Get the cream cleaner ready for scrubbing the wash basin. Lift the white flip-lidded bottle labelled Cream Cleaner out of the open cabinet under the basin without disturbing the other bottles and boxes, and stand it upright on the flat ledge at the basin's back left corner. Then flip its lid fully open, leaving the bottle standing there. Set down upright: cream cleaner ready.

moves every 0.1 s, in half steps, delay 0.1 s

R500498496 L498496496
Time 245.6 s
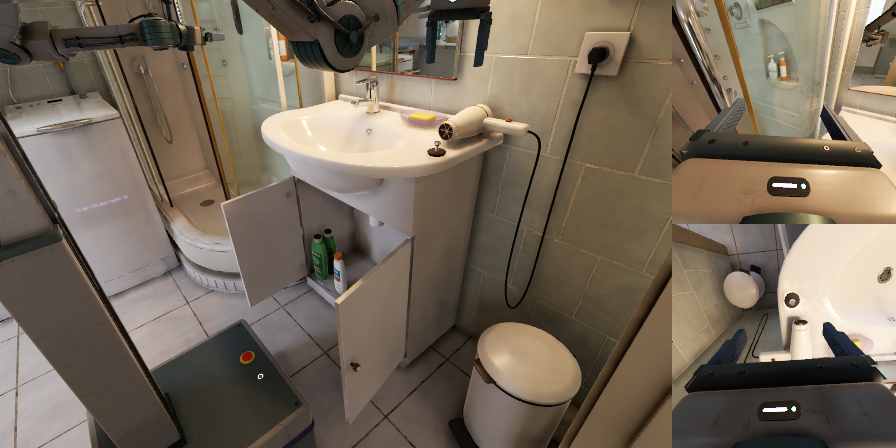C532 R567532457500600500437500578110e502510404 L400511566529507596594517470110e295504496

R503498490502500496500 L499502494496498496500
R510496479507500493500 L497512492489496491500
R515496467509498487500 L497524488479494484500
R520496458512498483500 L495534484474492478500
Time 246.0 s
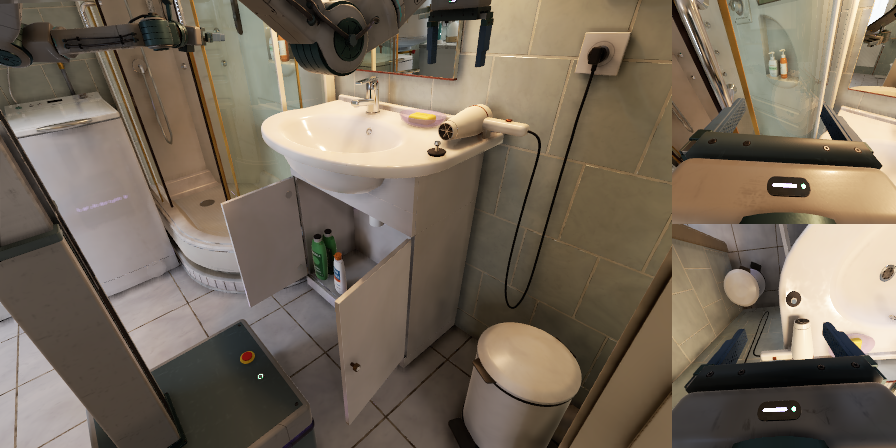C532 R569531454505600503437501578110e501513401 L400514565527512595595509472110e296505495

R522496450512498481500 L496540478468490473500
R525496448512498479500 L498544476464490471500
R525494448512498479500 L500544472464490471500
R523496448512500479500 L501544470462488471500
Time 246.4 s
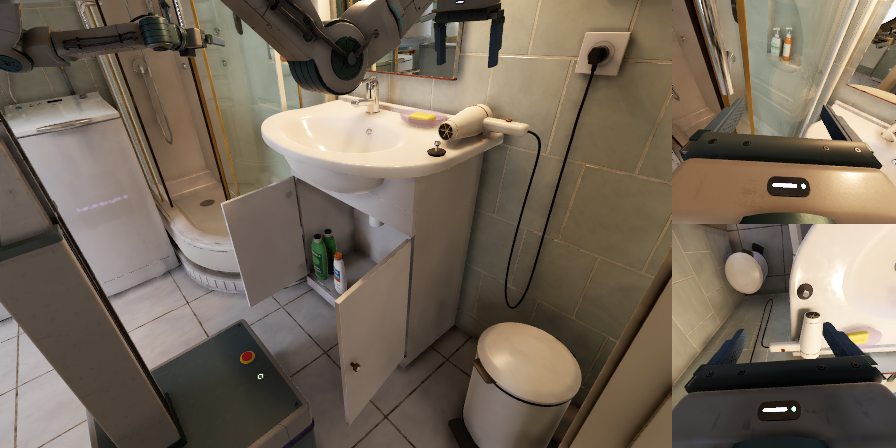C532 R572531447515598509436502577110e500519393 L399521562525525594597490477110e297509492

R523496448510500479500 L503544466462488471500
R521496448510500477500 L507542462462486471500
R523496448510498477500 L510540459464486471500
R521496448510498477500 L512538455464486471500
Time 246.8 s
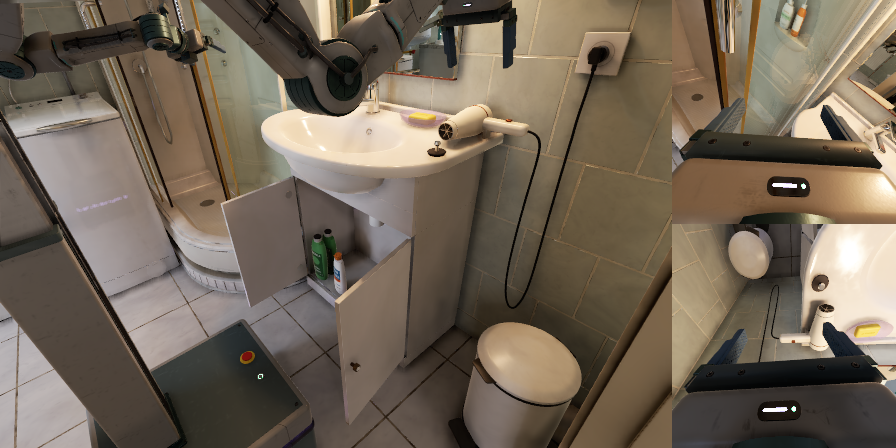C532 R576531439528595515437506577110e499524382 L400528556524540588595470488110e299514488

R523494448510498479500 L516534453464486471500
R521494448510500479500 L518532449462486471500
R520494450510500477500 L523526446462486471500
R520494450510500477500 L525524444464486471500
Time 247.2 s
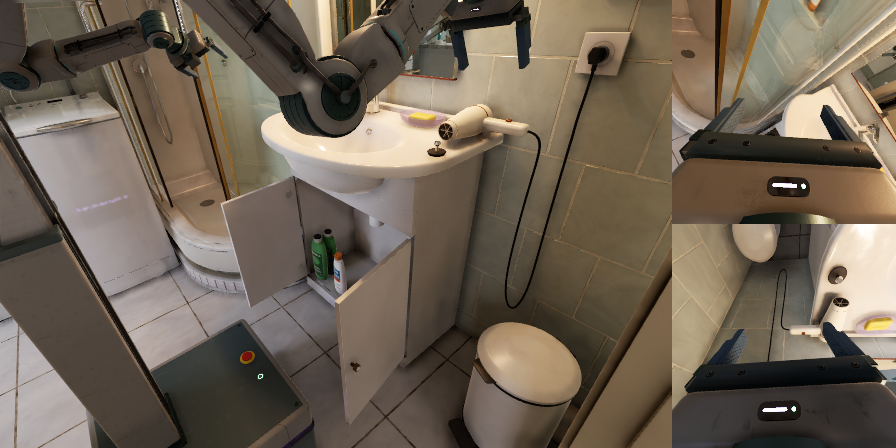C532 R580530430539590521437510577110e498528370 L403534548525554580588453504110e303520484

R518492451510498477500 L527518440464484471500
R518492451510498479500 L529512438467484469500
R516492453510498481500 L535504439469482467500
R516492459508498483500 L537502443473480466500
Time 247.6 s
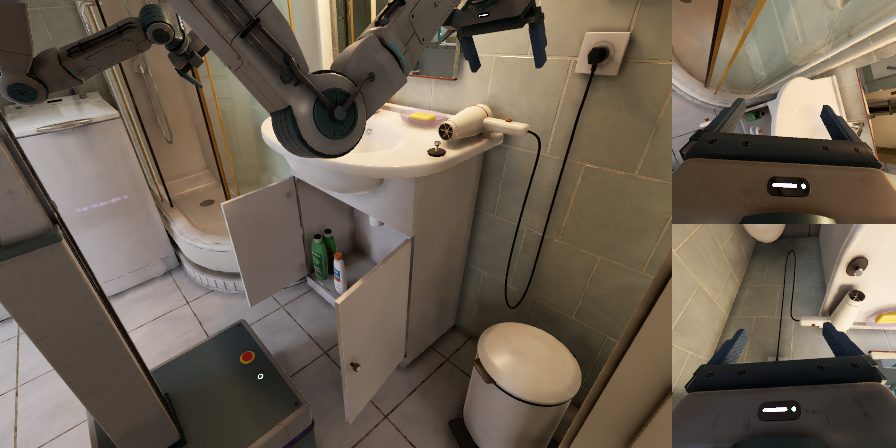C532 R583529423550583526438513577110e497531358 L408537539528564571578441522110e309527477

R511494471505498486500 L538506453477476466500
L537512465481474464500
L536528479483472464500
L533546487483472462500
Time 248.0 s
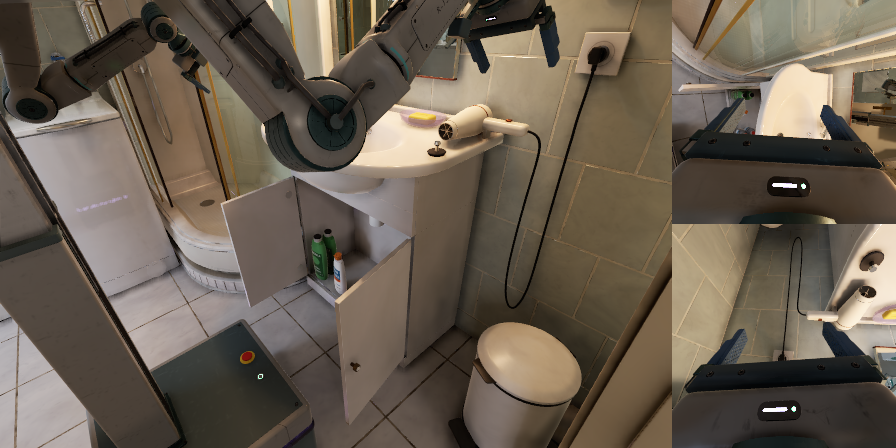C532 R585529419554579528438515577110e497531351 L415539532531567568560431540110e319536465

L531564491483474462500
L529576488481474462500
L527586486479476464500
L524590482475478464500
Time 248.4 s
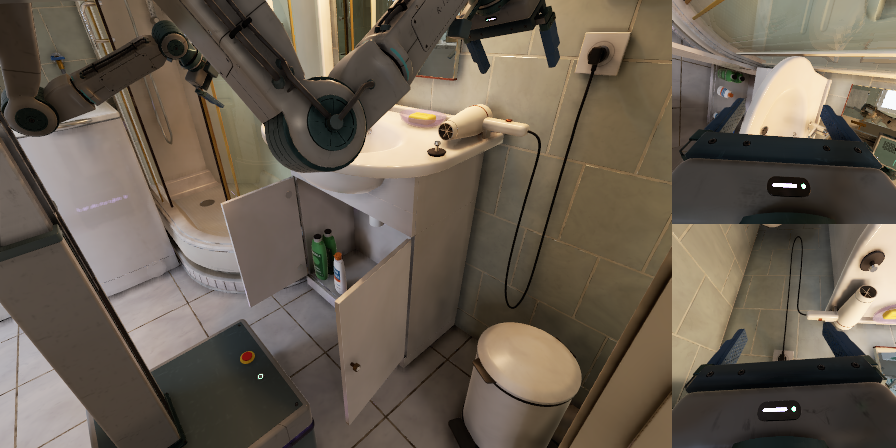C532 R585529419554579528438515577110e497531351 L420551531536567566537425556110e324540453

L520590478475480466500
L516586475475480468500
L512574477478482472500
L508558481482486478500
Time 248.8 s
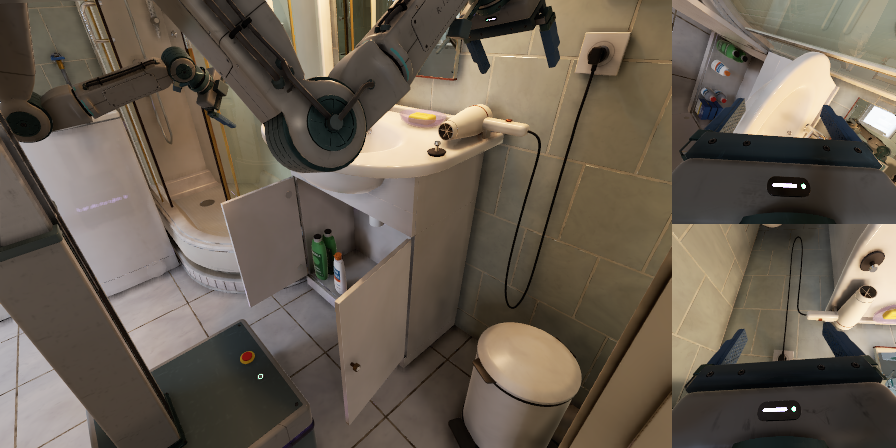C532 R585529419554579528438515577110e497531351 L424566527541568561516429569110e325541446

L505538486487492485500
L503520492
hold
hold
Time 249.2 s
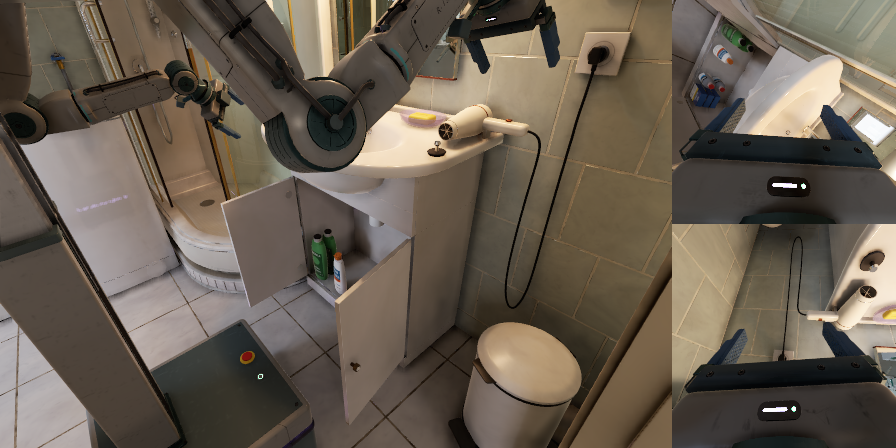C532 R585529419554579528438515577110e497531351 L425571525543569558509432573110e325540444

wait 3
R496496498
R496494498 L496496498
hold
L496496500
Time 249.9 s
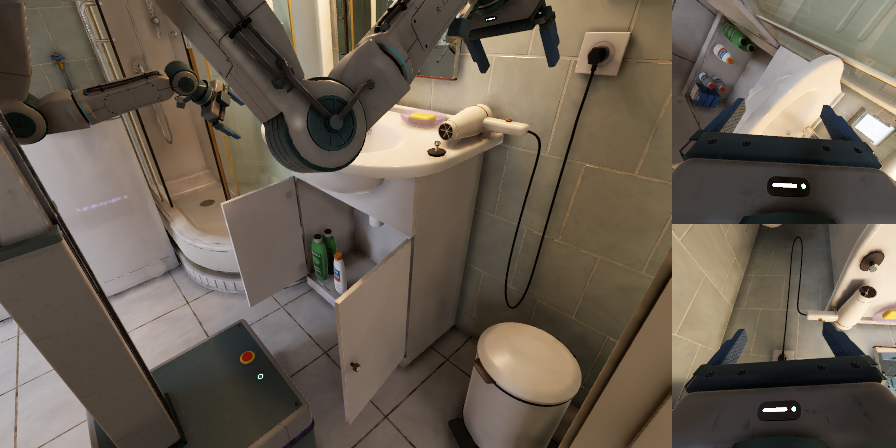C532 R584529419554579528438515577110e497531351 L424571525543569558509432573110e325540444

L498496500
hold
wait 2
R496500498 L498500500
R496506498e500510500 L498506500e502510500
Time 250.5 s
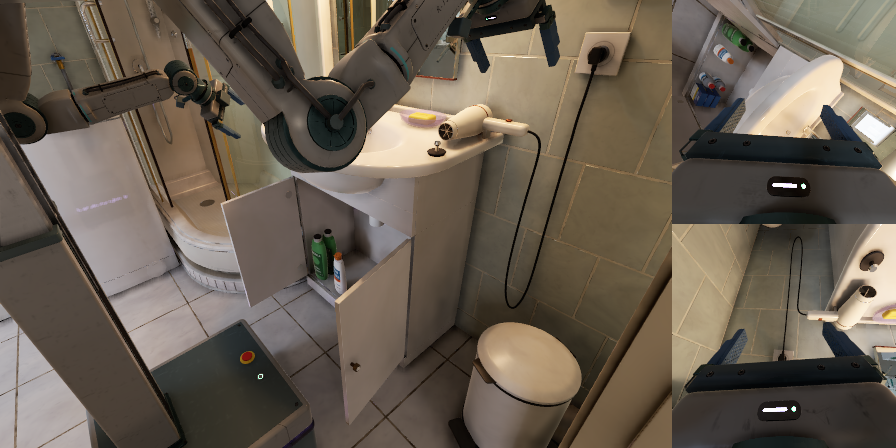C532 R584529419554579528438515577110e497531351 L424571525543569558509432573110e325540444

R496516498e500520500 L498518500e502520500
R498528500e502532502 L498528498e502534500
R498538500e502542502 L498540498e502544500
R500548500e500550502 L498550500e502552500
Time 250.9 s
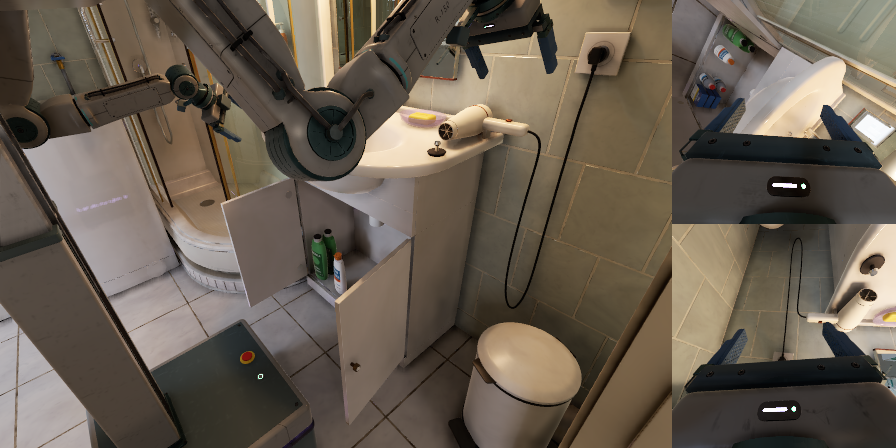C532 R584533419554579528438515577110e497535351 L424575525543569558509432573110e325545444

R498558500e498556500 L498560500e504554498
R498562500e496558500 L498562500e504556498
R498560500e496558500 L498560500e504556498
R498556500e498556500 L498556500e502556500
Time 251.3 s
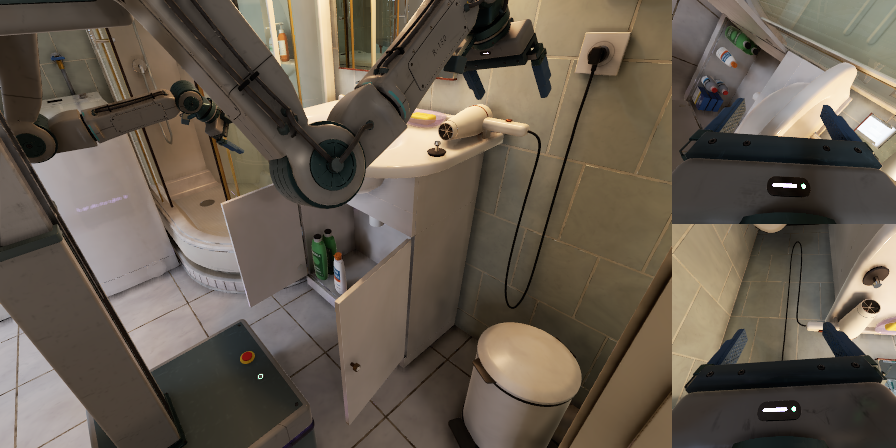C532 R584544419554579528438515577110e496545351 L424586525543569558509432573110e325554443

R498552500e500554500 L498554500e502556500
R498552500e500554500 L498554498e502556500
R498550498e502554500 L498550498e502556500
R498550498e500554500 L498552498e502556500
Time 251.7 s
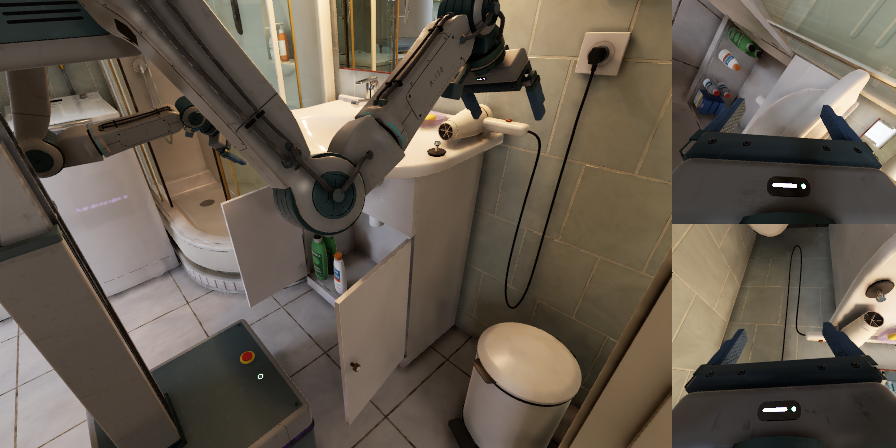C532 R584553419554579528438515577110e496554351 L424595525543569558509432573110e325563443

R498552498e500554500 L498554500e502556500
R498552500e500554502 L498552500e502556502
R498554500e500556502 L498554500e502556500
R498550500e502554502 L498550500e502556502
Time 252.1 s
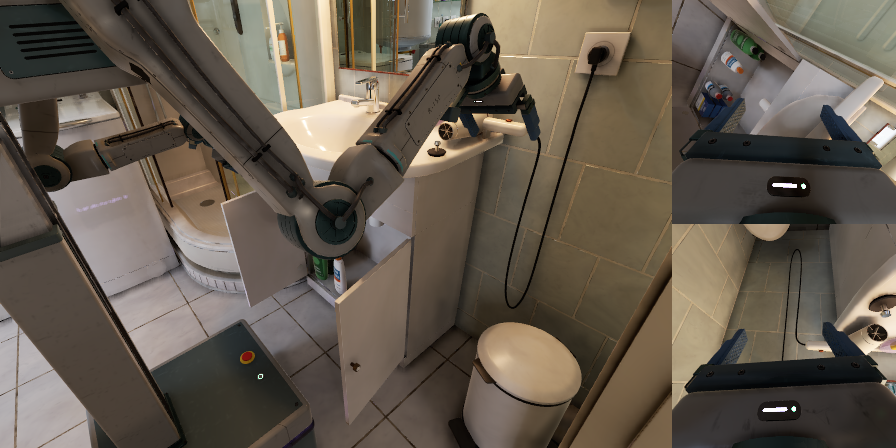C532 R584562419554579528438515577110e496563351 L424604525543569558509432573110e325572443

R498552500e500554502 L498552500e504556500
R498548500e502554502 L498550500e502556502
R498550500e500554502 L498552500e504556500
R498550500e500554500 L498552500e504556500
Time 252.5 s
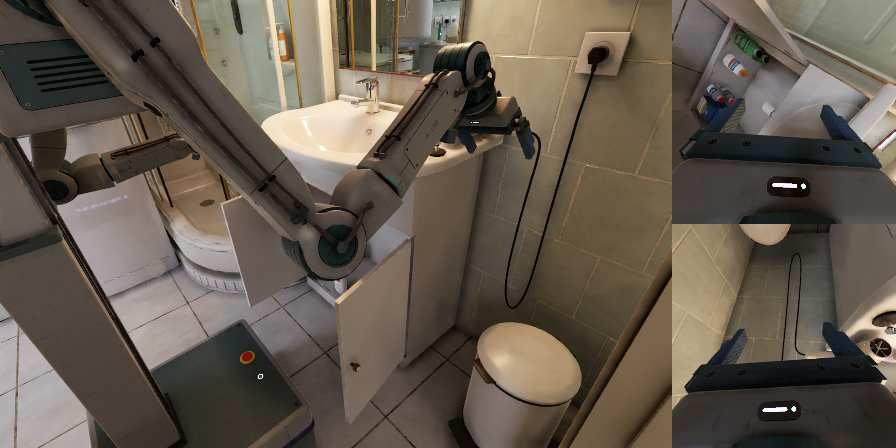C532 R584571419554579528438515577110e496572351 L424613525543569558509432573110e325581443

R498552500e500554500 L498552500e504556500
R498554498e500554500 L498554500e504556500
R498552498e500554500 L498552500e502556500
R498550498e502554500 L498550500e502556500
